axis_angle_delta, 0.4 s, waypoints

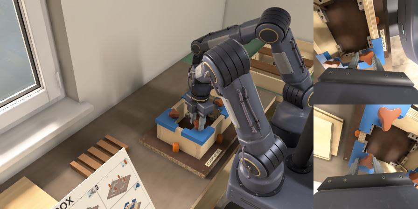R 458 -98 139, -1 0 -100, -45 89 0, 39. L 346 89 138, 0 0 -100, -94 35 0, 39. Base. Camera -67 907 908, 48 -64 -60, -80 -60 1

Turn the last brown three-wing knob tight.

right position: 0.0 0.1 0.0; rotation: 0.44 0.02 0.90 0.2; gripper: 2.4
left position: -0.2 -0.2 0.0; rotation: 0.00 0.00 -1.00 25.0; gripper: 2.4
